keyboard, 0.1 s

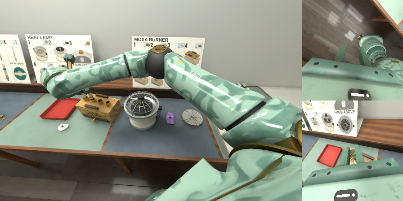R -327 280 407, -34 52 78, 92 0 39, 16. L -462 244 -27, -1 100 -1, 94 2 34, 38. Base. Head -32 45. Camera 504, 0 70 71, 100 0 0

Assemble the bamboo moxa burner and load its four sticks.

R> f5 x16
